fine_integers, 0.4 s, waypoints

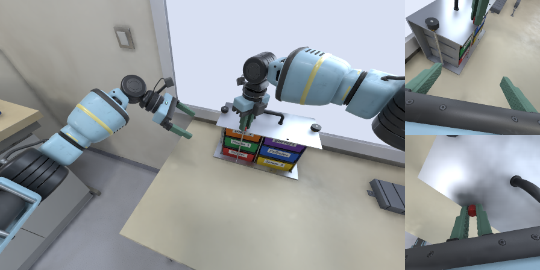R 593 -154 213, 0 2 -100, 51 -86 -2, 14. L 590 44 227, -4 -80 -60, -100 5 0, 110. Base. Head 0 44. Camera 152 0 594, 72 0 -69, 0 -100 0
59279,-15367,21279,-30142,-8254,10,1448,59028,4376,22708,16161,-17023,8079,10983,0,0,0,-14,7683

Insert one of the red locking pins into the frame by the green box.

59278,-15364,20878,-30142,-8253,17,2848,59025,4365,22707,16159,-17025,8078,10983,-10,-8,-4,-35,7679
